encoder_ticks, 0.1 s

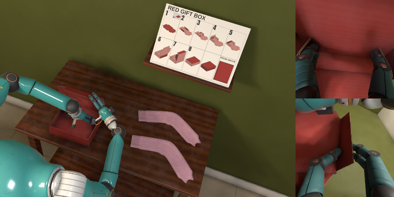R joints 42 19 1 93 102 -46 -90, 607 -72 198, 52 84 19, -38 3 92, 16, tips 0 -17 146, 12 16 147, -12 15 147. L joints 111 29 -100 85 68 -63 6, 571 -16 19, 39 1 -92, -11 99 -3, 126, tips 0 76 145, 12 -74 147, -12 -74 147. Torso joints 418. Base. Camera -387 -546 1455, 66 13 -74, 32 -94 13
2526,2267,2062,3111,3213,1527,1028,16,0,-17,146,12,16,147,-12,15,147,3307,2379,916,3017,2821,1329,2121,126,0,76,145,12,-74,147,-12,-74,147,418,0,0,2048

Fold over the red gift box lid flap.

2529,2267,2062,3108,3212,1527,1025,1,0,-13,145,12,7,143,-12,15,147,3300,2369,909,3006,2821,1329,2118,117,0,68,148,12,-60,151,-12,-73,147,418,0,0,2048
